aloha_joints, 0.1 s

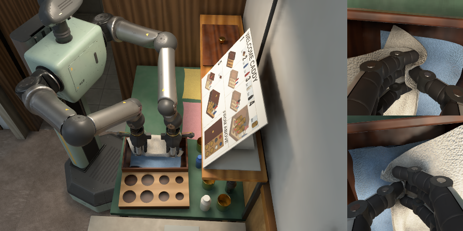R joints 108 23 -121 119 -61 3 66, 429 -98 858, 0 0 -100, -44 90 0, 0, tips 0 -11 143, 23 -6 142, 0 7 148, -23 -2 144. L joints 101 -1 -119 74 -63 18 -76, 566 -31 854, 0 -2 -100, 45 -89 2, 0, tips 0 14 143, 23 8 143, 0 -4 148, -23 7 143. Torso joints 703. Base. Camera 908 -696 2065, -28 55 -78, 89 45 0
[1.760, -0.025, -2.078, 1.288, -1.105, 0.322, -1.328, 0.00, 0.000, 0.014, 0.143, 0.023, 0.008, 0.143, 0.000, -0.004, 0.148, -0.023, 0.007, 0.143, 1.880, 0.395, -2.117, 2.070, -1.067, 0.053, 1.151, 0.00, 0.000, -0.011, 0.143, 0.023, -0.006, 0.142, 0.000, 0.007, 0.148, -0.023, -0.002, 0.144, 0.703, 0.000, 0.000, 0.000]

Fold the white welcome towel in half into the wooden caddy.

[1.749, -0.035, -2.072, 1.264, -1.088, 0.317, -1.328, 0.00, 0.000, 0.002, 0.138, 0.023, 0.008, 0.143, 0.000, 0.009, 0.142, -0.023, 0.007, 0.143, 1.885, 0.395, -2.130, 2.064, -1.082, 0.046, 1.142, 0.00, 0.000, 0.002, 0.137, 0.023, -0.006, 0.142, 0.000, -0.007, 0.142, -0.023, -0.005, 0.143, 0.703, 0.000, 0.000, 0.000]
